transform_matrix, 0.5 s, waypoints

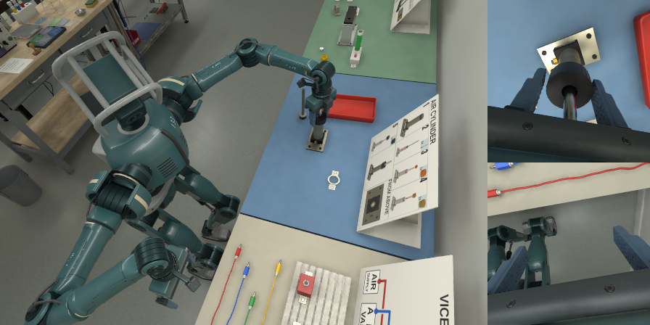R 303 -372 1045, 0 0 -100, 0 -100 0, 110. L 564 332 994, 0 -1 -100, 60 80 -1, 58. Base. Camera 630 -493 1844, -28 53 -80, 95 29 -14
right matrix: 1.000 0.000 0.000 0.303 0.000 -1.000 -0.001 -0.372 0.000 0.001 -1.000 1.045; gripper: 0.110
left matrix: -0.798 0.603 0.000 0.564 0.603 0.798 -0.006 0.332 -0.003 -0.005 -1.000 0.994; gripper: 0.058
base: 0.000 0.000 0.000

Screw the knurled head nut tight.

right matrix: 1.000 0.000 0.000 0.303 0.000 -1.000 0.000 -0.373 0.000 0.000 -1.000 1.045
left matrix: -0.808 0.589 0.004 0.563 0.589 0.808 -0.007 0.332 -0.008 -0.004 -1.000 0.994; gripper: 0.017
